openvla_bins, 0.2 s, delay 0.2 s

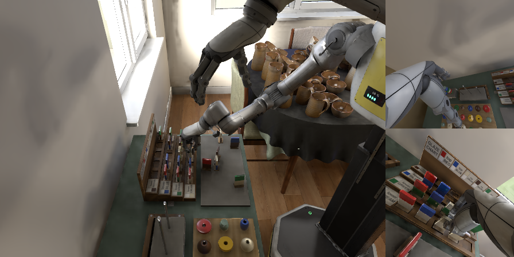R -10 98 1155, -1 77 64, -100 -3 2, 0, tips 17 40 134, 18 60 135, 7 49 68, -12 47 60. L 63 -90 560, 4 77 64, 91 -29 30, 104, tips 9 10 133, 25 -112 135, 6 -113 135, -11 -113 131. Base. Camera 888, -3 -77 -64

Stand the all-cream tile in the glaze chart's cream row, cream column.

128 130 129 128 128 128 0 128 122 130 127 134 129 128 128 128 128 128 128 128 128 128 128 128 128 255 128 128 128 128 128 128 128 128 128 128 128 128 128 128 128
